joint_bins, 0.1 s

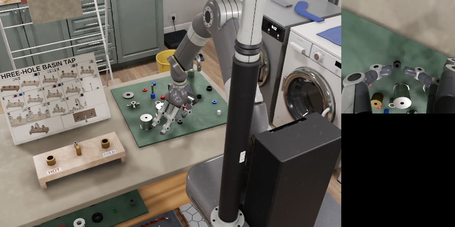R joints 11 37 9 107 -20 43 -113, 584 -39 36, -1 0 -100, -26 97 0, 25, tips 0 -26 158, 30 122 159, 0 23 160, -30 122 159. Torso joints 814. Base. Camera -552 558 1054, 71 -35 -61, -45 -89 -2

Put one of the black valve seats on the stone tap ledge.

128 130 128 128 128 126 129 43 128 128 128 128 128 128 128 128 128 128 128 128 128 128 128 128
